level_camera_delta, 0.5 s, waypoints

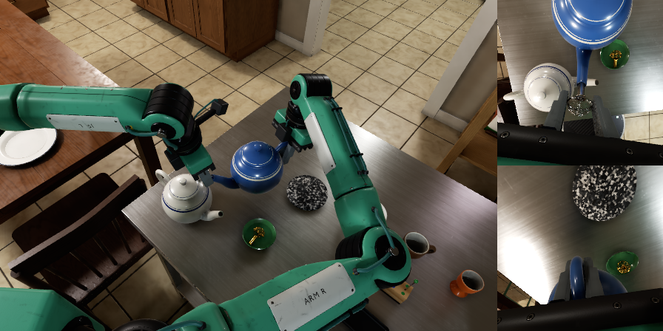R 101 671 549, -21 97 -13, 54 0 -84, 12. L -89 583 427, 17 98 10, 52 0 -86, 34. Camera 811, 1 79 61, 100 -2 0

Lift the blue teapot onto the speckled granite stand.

R500499499499500502488 L503502502500500500467
